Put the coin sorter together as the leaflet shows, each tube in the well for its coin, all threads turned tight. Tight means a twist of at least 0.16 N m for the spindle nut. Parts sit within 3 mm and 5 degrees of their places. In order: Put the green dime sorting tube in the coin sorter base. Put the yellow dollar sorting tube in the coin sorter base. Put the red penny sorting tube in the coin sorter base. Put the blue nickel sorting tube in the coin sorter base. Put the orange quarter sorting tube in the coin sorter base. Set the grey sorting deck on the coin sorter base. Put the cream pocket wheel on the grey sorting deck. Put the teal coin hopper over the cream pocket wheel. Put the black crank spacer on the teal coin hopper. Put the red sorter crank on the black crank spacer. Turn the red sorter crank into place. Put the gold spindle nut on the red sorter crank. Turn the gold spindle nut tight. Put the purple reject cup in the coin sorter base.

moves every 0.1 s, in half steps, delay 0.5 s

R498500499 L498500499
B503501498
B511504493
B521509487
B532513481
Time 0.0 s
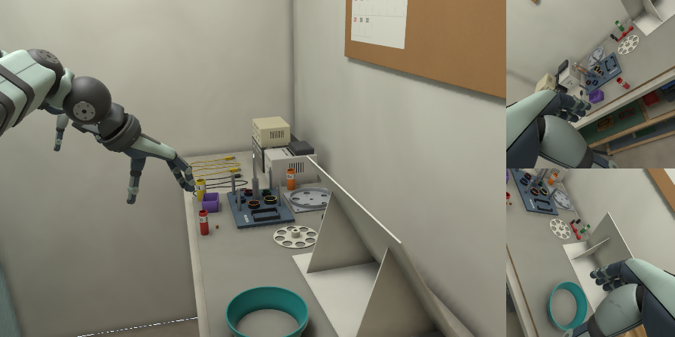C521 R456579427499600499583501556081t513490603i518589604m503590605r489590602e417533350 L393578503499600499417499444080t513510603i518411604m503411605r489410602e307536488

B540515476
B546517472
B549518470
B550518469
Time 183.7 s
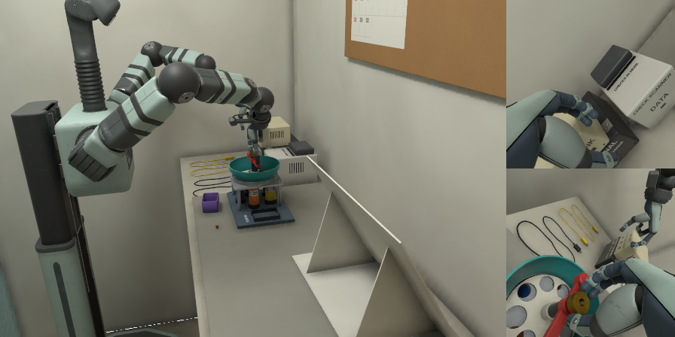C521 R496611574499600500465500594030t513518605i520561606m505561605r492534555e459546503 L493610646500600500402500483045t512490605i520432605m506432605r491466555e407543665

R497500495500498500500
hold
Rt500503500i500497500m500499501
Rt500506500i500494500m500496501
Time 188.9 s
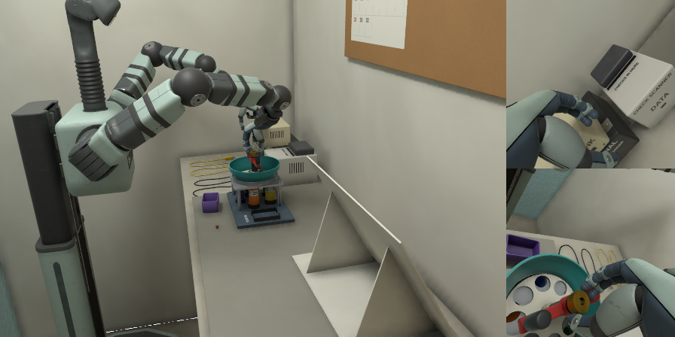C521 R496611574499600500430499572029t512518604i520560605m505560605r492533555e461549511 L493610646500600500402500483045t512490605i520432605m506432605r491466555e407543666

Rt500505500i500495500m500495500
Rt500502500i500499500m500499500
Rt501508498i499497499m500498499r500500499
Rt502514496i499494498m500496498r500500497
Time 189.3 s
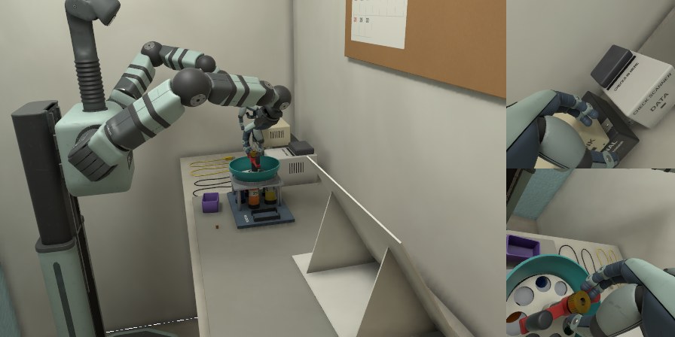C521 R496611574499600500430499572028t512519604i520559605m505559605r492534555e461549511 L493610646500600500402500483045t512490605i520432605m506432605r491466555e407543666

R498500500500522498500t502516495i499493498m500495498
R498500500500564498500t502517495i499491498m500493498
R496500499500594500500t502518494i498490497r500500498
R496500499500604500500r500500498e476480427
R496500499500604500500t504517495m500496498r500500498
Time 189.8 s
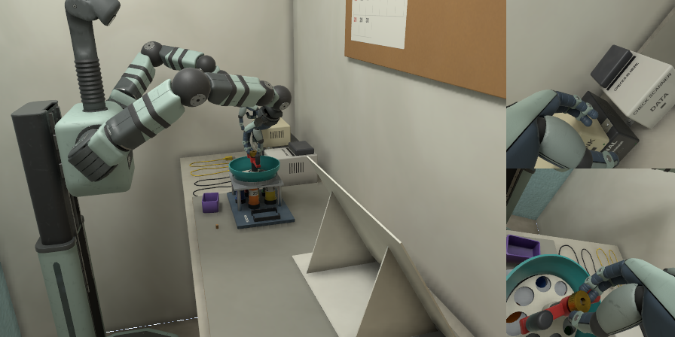C521 R496611574499600500431499572020t512523604i520556605m505555605r492534554e461549511 L493610646500600500402500483045t512490605i520432605m506432605r491466555e407543665

R496500499500604500500t505515496i499493498r500500498
R496500499500604500500t505514496m500497498r500501498
R496500501500604500500t505513496i499494498m500497499
R496500501500604500500t504512497r500501499
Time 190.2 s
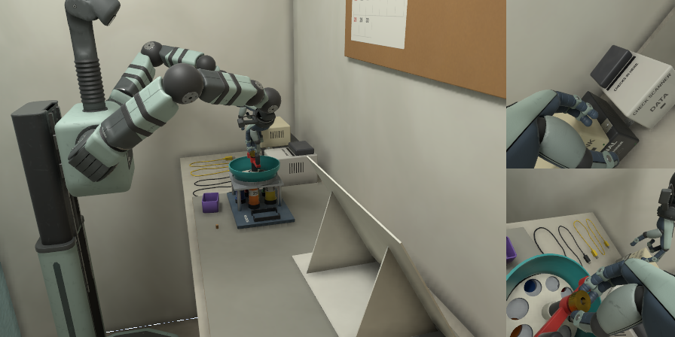C521 R496611574499600500484500599017t510524604i520555605m505553604r492534551e457544498 L493610646500600500402500483045t512490605i520432605m506432605r491466555e407543666

R496500501500604500500r500501499
R495500503500604498500t505513496i499493498e479472596
R497500504500604498500t505514496r500501499
R497500504500604500500
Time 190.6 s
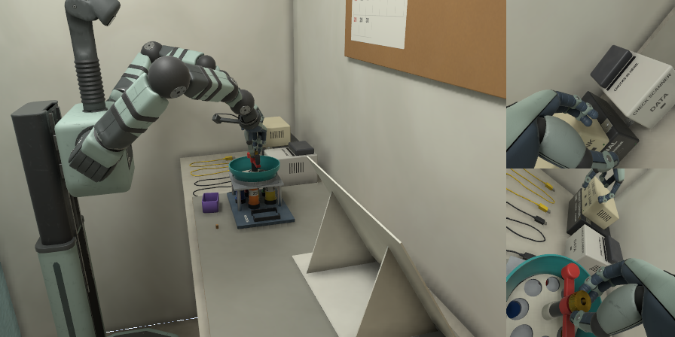C521 R496612573499600500557501582018t511523604i520555605m505553604r492534549e451538495 L493610646500600500402500483045t512490605i520432605m506432605r491466555e407543665

R497500504500604500500
R497500504500582500500
R497500504500542498500
hold
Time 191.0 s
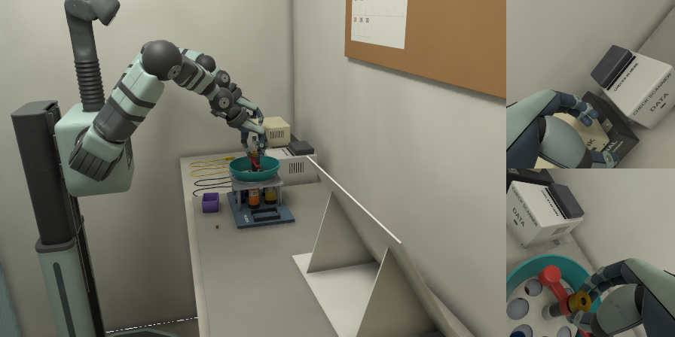C521 R496612573499600500598501519018t511523604i520555605m505553604r492536548e446531513 L493610646500600500402500483045t512490605i520432605m506432605r491466555e407543665

hold
hold
R502500502500456502500t503507498i499496499m500498499
R502498502500414502500t499500500i500499500m500499500
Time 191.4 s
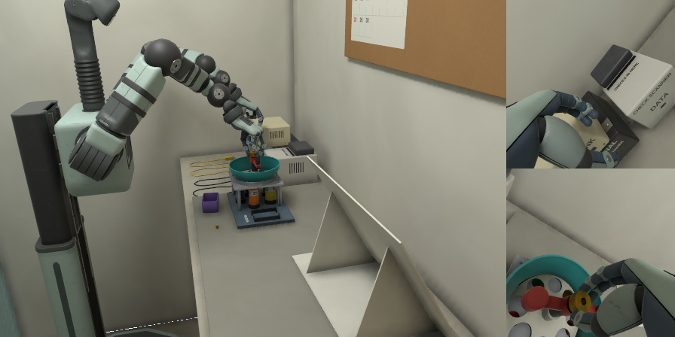C521 R495612573500600500593500463018t511524604i520555605m505554604r492536547e443533532 L493610646500600500402500483045t512490605i520432605m506432605r491466555e407543665

R502498502502396500500t500499500i500501500m500501500
R500496502500394500500i500501500e525508380
R498496502500396500500i500502500m500502500
R500498502500396500500t500500499
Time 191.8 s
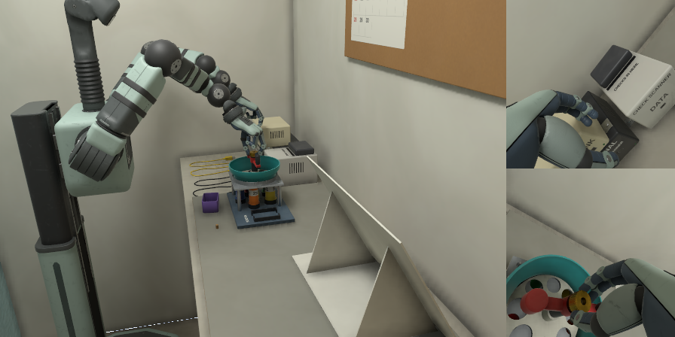C521 R495612573499600499599500483019t511523604i520555605m505554604r492536547e443532528 L493610646500600500402500483045t512490605i520432605m506432605r491466555e407543665

R500498500500396500500t500498500i500503500m500503500
R500500498500396500500i500502500
R500502500500396500500i500501500
R500504500500396500500
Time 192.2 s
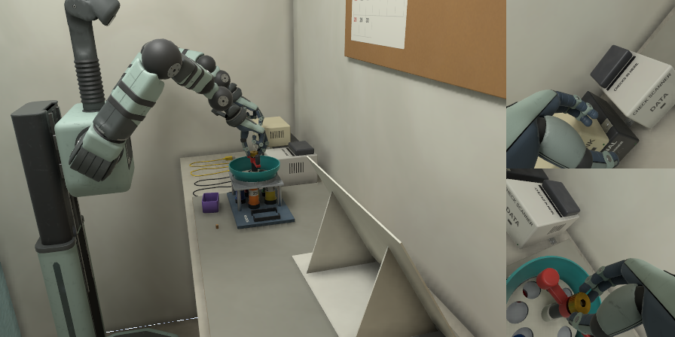C521 R496611574499600500582501557023t512520604i520557605m505556605r492536547e448533504 L493610646500600500402500483045t512490605i520432605m506432605r491466555e407543665

R498504500500396500500m500501500r500499503
R498502502500396500500t501500500i500501500r500498505
R496502501500396500500m500502500r500498506
R496504499500402500500r500499505
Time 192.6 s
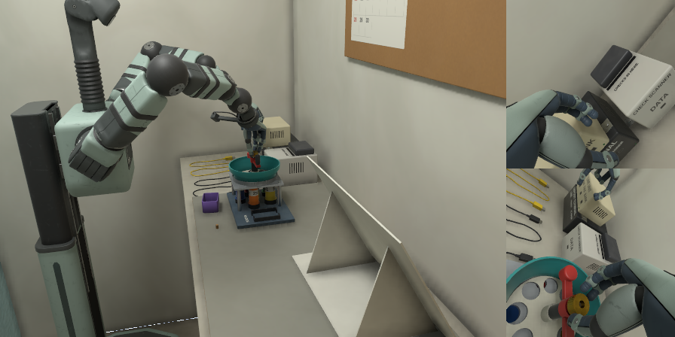C521 R496611574499600499527501596027t511519604i520559605m505558605r492536547e453540494 L493610646500600500402500483045t512490605i520432605m506432605r491466555e407543666

R496502499500438500500
Rr500500502
hold
hold
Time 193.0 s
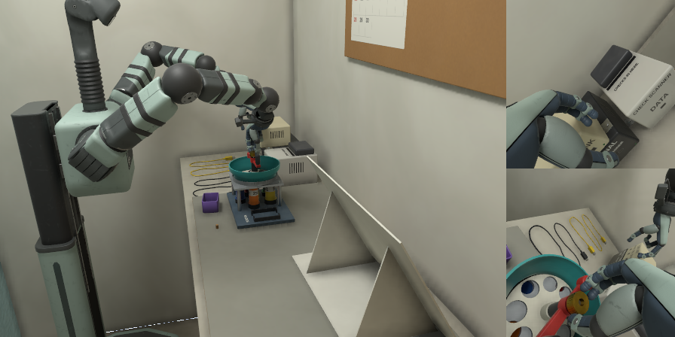C521 R496611574500600500452500588028t512519604i520560605m505559605r492534552e459546505 L493610646500600500402500483045t512490605i520432605m506432605r491466555e407543665

hold
hold
Rt500503500i500497500m500497500
Rt500505500i500496500m500496500
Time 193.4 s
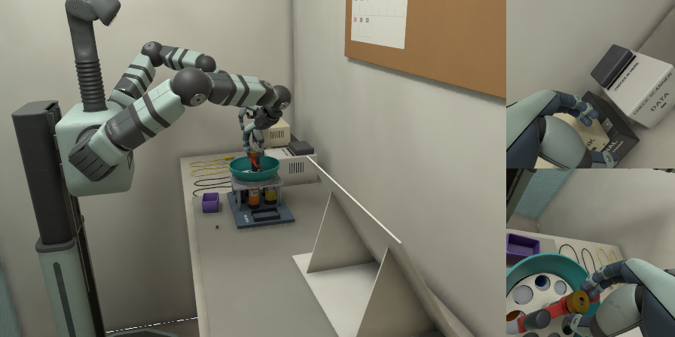C521 R496611574499600500430500571029t512519604i520560605m505561605r492534555e461549512 L493610646500600500402500483045t512490605i520432605m506432605r491466555e407543665

Ri500496500m500496500
Rt500499500i500496500m500496500
Rt501504499i499499500m500499500
Rt502512497i499496499m500497499r500500498
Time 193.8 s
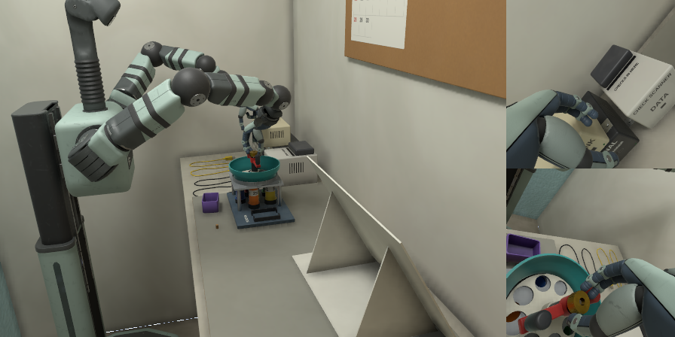C521 R496611574499600500430500572026t512520604i520559605m505559605r492534555e461549512 L493610646500600500402500483045t512490605i520432605m506432605r491466555e407543665

Rt502520494i499493497m500494497
Rr500500497
R496500499500522500500t502519494i499490497m500494498
R496500499500564500500r500500498
R496500499500594500500r500500498e481478422
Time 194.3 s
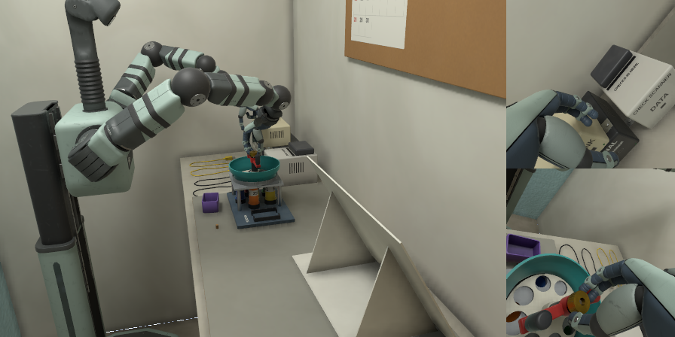C521 R496611574499600500430500572021t512522604i520556605m505555605r492534555e461549512 L493610646500600500402500483045t512490605i520432605m506432605r491466555e407543665

R496500497500604500500i498491498r500500498
R496500499500604500500t505517495i498492498m499496499r500500498
R496500499500604500500t506516496i498492498r500500498
R496500501500604500500t506515496i498493498m500497499r500501498
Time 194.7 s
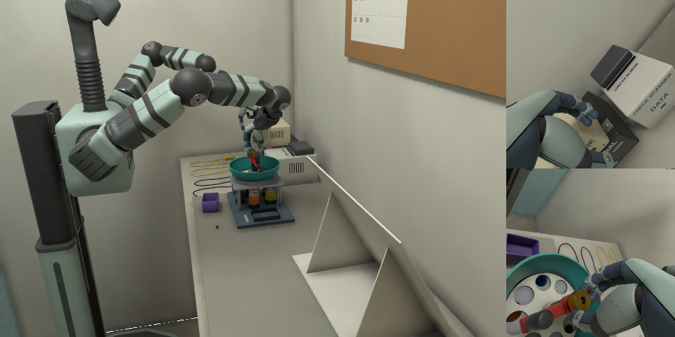C521 R496612574499600500447500585017t511524604i521555605m505552604r492534552e460546506 L493611646500600500402500483045t512490605i520432605m506432605r491466555e407543665

R496500501500606500500t506513496i499494498m500498499
R496500501500604498500t506511497i499495498m500499499r500501499
R495500503500604498500t506510498i499495499e478468571
R495500503500604498500t505511497r500501499
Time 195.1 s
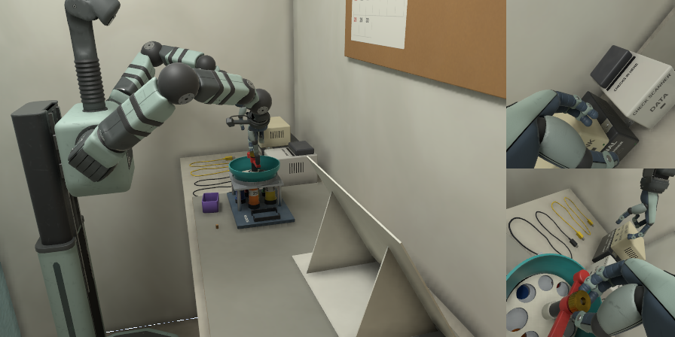C521 R496612573499600499512501599017t509524604i520555605m505553604r492534550e454541494 L493610646500600500402500483045t512490605i520432605m506432605r491466555e407543666

R497500504500604498500t505514496i499492498m500497499
R497500504500606500500
R497500504500606500500t506514496
R497500504500582498500t506513496i498493498
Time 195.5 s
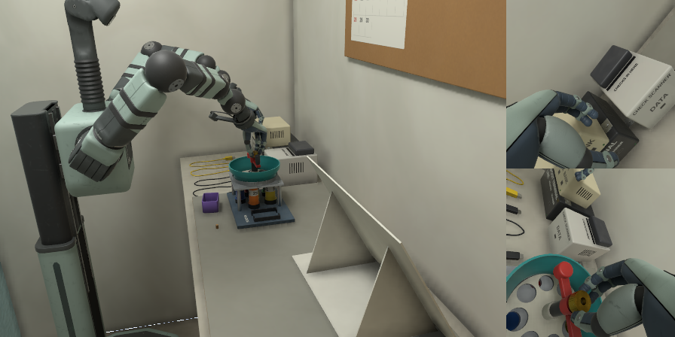C521 R496612573499600499578501563018t511524604i520555605m505553604r492535548e449534502 L493610646500600500402500483045t512490605i520432605m506432605r491466555e407543665

R497500504500542498500
hold
hold
hold
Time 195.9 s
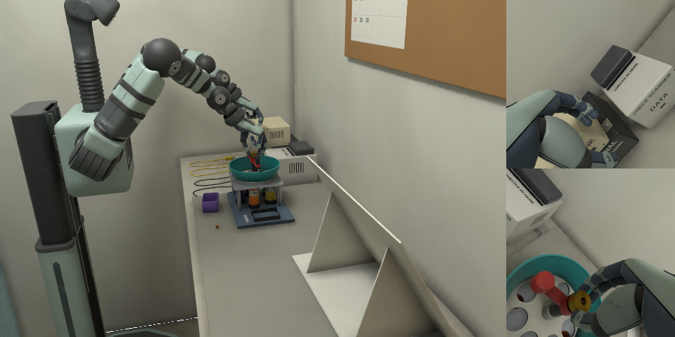C521 R495612573499600499599501490018t510524604i520555605m504553604r492536547e444532526 L493610646500600500402500483045t512490605i520432605m506432605r491466555e407543665

R502500502500456500500t503507499i500496499m500498500
R502498502500412500500t499500500i500499500m500499500
R502498502502394500500t500499500i500501500m500501500e525492377
R499498504502392500500
